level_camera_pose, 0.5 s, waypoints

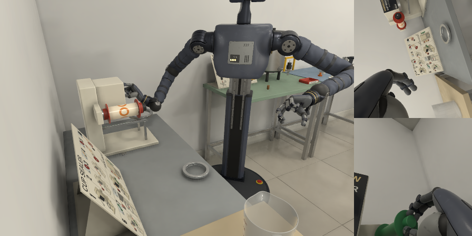R -331 396 1301, -91 -4 -41, -17 -87 47, 15, tips 17 33 124, 24 64 124, 7 62 126, -10 43 56, -22 42 51. L 437 389 839, -31 35 -88, 95 12 -29, 58, tips 15 -10 124, 24 -83 125, 7 -83 125, -10 -40 66, -21 -39 59. Base. Camera 634, -1 40 92, 100 2 0
R417599575409496459483413547015t500500500i500500500m500500500r500500500l500500500 L609597460469535412595512471058t500500500i500500500m500500500r500500500l500500500 B500500500

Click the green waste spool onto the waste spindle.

R418599576409496459483413547022t500496501i500505500m500504500 L610597460469535412595512471059l499500500
